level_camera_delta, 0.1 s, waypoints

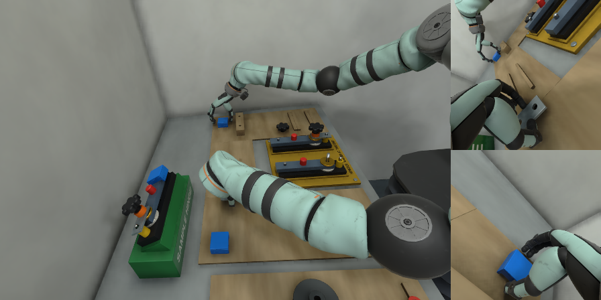R -67 478 826, 0 100 0, -100 0 7, 54, tips 13 6 105, 20 72 105, 5 73 105. L -38 492 435, -5 100 0, 0 0 -100, 13, tips 14 -22 91, 14 -56 91, 5 -38 53. Base. Camera 501, -7 60 79, 99 11 0

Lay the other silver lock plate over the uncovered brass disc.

R501499500500499500501t500500500i500500500m500500500 L572475519500500499487t500493497i501508497m500500500 B500500500
